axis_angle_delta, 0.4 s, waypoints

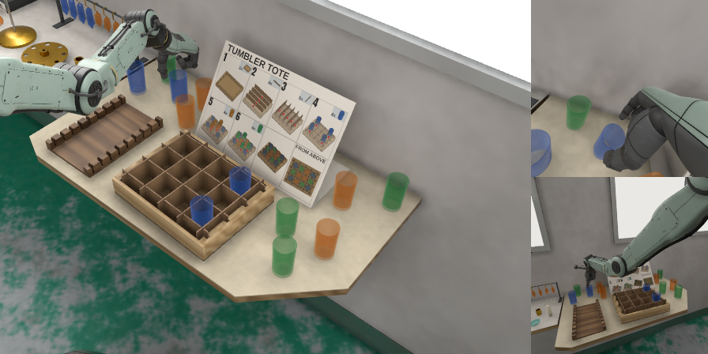R 810 292 121, 4 17 -98, 98 -21 1, 47, tips 19 11 149, 20 101 150, 8 53 90, -13 48 80. Base. Camera -168 -810 1160, 55 43 -72, 64 -77 3

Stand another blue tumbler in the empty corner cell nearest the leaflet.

position: -0.1 0.1 -0.8; rotation: 0.03 -0.04 1.00 0.5; gripper: 4.4; thumb: 0.1 0.3 0.0; index: 0.0 -0.1 0.0; middle: 0.0 0.0 0.0; ring: 0.0 0.0 0.0
base: 0.0 0.0 0.0
